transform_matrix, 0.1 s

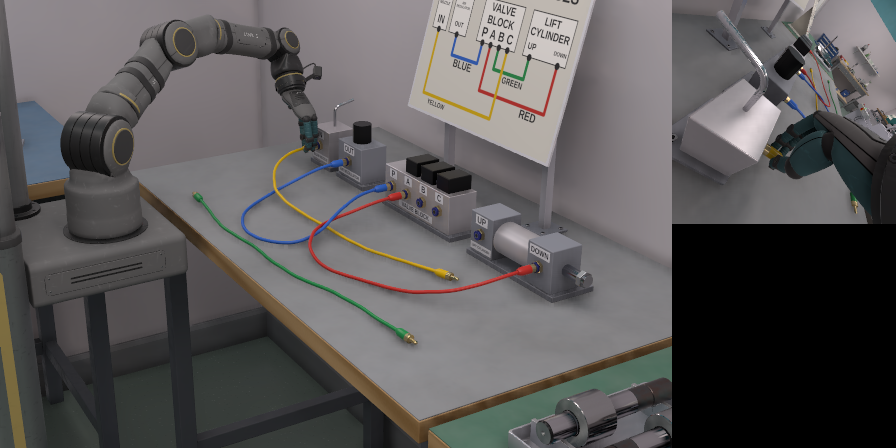R 543 133 914, 3 0 -100, -15 -99 -1, 6, tips 12 29 104, 21 47 106, 7 48 106. Base. Camera -461 -1754 1617, 46 80 -38, 87 -50 -1
matrix: 0.988 -0.150 0.025 0.543 -0.150 -0.989 0.002 0.133 0.025 -0.006 -1.000 0.914; gripper: 0.006; thumb: 0.012 0.029 0.104; index: 0.021 0.047 0.106; middle: 0.007 0.048 0.106
base: 0.000 0.000 0.000

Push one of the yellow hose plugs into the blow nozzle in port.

matrix: 0.988 -0.150 0.027 0.543 -0.150 -0.989 0.003 0.133 0.027 -0.007 -1.000 0.914; gripper: 0.019; thumb: 0.013 0.019 0.104; index: 0.020 0.057 0.105; middle: 0.006 0.059 0.105
